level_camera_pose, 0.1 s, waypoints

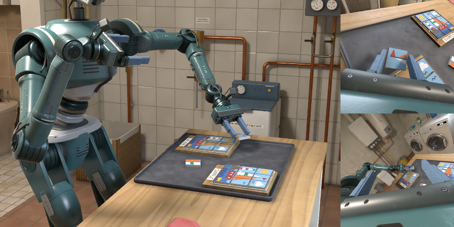R -102 207 1502, 79 10 61, 53 40 -75, 110. L 252 556 1822, 41 54 -73, -87 1 -49, 50. Base. Camera 1426, 0 26 97, 100 0 0
R474552625579510561553540425110 L563639706541554427413501451050 B500500500

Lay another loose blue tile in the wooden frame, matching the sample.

L558640705512558419401499485048
